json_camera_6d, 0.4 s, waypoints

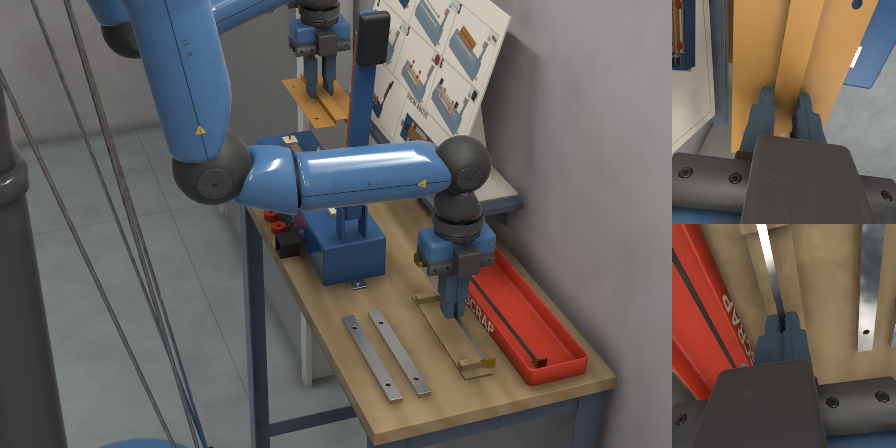R 161 113 1557, 0 85 53, -95 16 -25, 5. L -28 -234 1927, 0 85 53, -95 17 -28, 20. Base. Camera 974, 0 -85 -53
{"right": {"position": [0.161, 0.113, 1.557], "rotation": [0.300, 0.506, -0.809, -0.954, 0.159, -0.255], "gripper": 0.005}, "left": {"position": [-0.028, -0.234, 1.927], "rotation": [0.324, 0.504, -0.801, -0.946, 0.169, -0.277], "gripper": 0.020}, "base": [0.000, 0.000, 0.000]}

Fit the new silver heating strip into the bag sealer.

{"right": {"position": [0.084, 0.095, 1.502], "rotation": [0.318, 0.505, -0.802, -0.948, 0.178, -0.264], "gripper": 0.000}, "left": {"position": [-0.028, -0.234, 1.926], "rotation": [0.324, 0.504, -0.801, -0.946, 0.171, -0.276], "gripper": 0.009}, "base": [0.000, 0.000, 0.000]}
